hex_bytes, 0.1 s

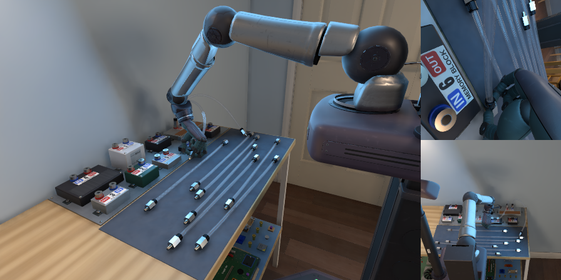R -84 444 848, -31 90 -30, 93 24 -27, 6, tips 18 32 108, 18 60 109, 6 45 62, -10 43 56, -22 42 51. Base. Camera 451, -1 40 91, 100 3 0

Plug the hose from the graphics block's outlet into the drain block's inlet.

800800800800800800E757FE7D98007F381A801800800800800800800800800800800800800
